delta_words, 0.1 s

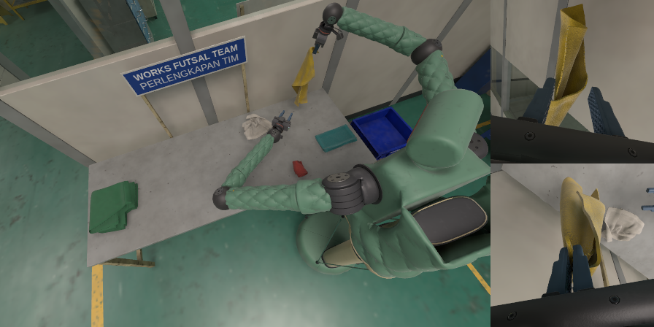R 321 802 1118, -17 97 15, -33 9 -94, 4. L 174 1106 933, 48 8 87, -88 0 48, 44. Base. Camera 2160, -8 88 46, 100 9 0

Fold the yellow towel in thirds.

R left 1 near 3 tipnear 1 cw 6 tipleft 1 close 4 L right 9 up 2 near 4 ccw 2 B500500500
